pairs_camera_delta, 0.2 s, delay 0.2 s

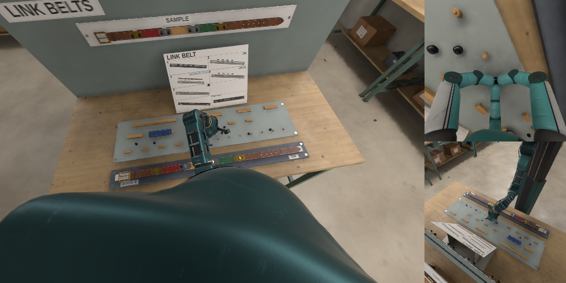R -19 -17 840, 0 46 89, -77 56 -30, 8, tips 0 -12 136, 12 7 136, -10 6 136. Base. Head 19 62. Camera 743, 0 -46 -89

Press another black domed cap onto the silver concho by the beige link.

position x=+1 y=-1 z=-33 rotation rx=-0.1 ry=+0.0 rz=+0.0 grip=-8 thumb thumb_x=+0 thumb_y=+4 thumb_z=-2 index index_x=-7 index_y=-4 index_z=-6 middle middle_x=+6 middle_y=-3 middle_z=-4 | base forward=+0 left=+0 turn_left=+0.0 | head pan=-0.1 tilt=+0.0
